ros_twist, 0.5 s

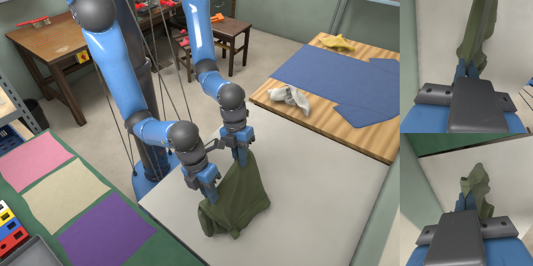R 536 -309 382, 37 0 -93, -93 2 -37, 6. L 537 -146 377, 33 -16 -93, -94 -4 -33, 10. Base. Camera 755 -623 1047, -43 54 -72, 80 60 -3

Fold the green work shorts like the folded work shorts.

right_twist: {linear: {x: 0.001, y: 0.000, z: 0.094}, angular: {x: 0.00, y: 0.00, z: 0.00}}
right_gripper: {position: 0.005}
left_twist: {linear: {x: 0.001, y: 0.000, z: 0.092}, angular: {x: 0.00, y: 0.00, z: 0.00}}
left_gripper: {position: 0.006}
cmd_vel: {linear: {x: 0.000, y: 0.000}, angular: {z: 0.000}}
